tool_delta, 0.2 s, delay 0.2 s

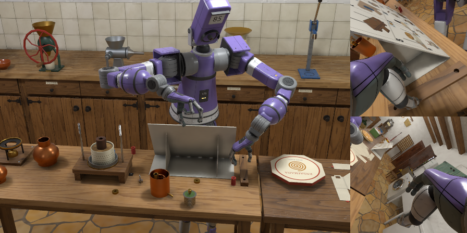R 54 748 1501, 24 85 -47, 88 -39 -27, 58, tips 15 10 124, 23 83 125, 6 83 125, -10 41 66. L 307 1064 1698, 16 99 -2, 98 -16 -12, 52, tips 15 -13 124, 21 -80 125, 4 -80 125, -13 -81 122. Base. Camera 1959, -1 43 90, 100 2 0

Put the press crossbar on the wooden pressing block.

R499500500500500500501t499500500i500500500m500499500r500500500 L504500507500500500499t500500500i500500500r500500500 B500500500
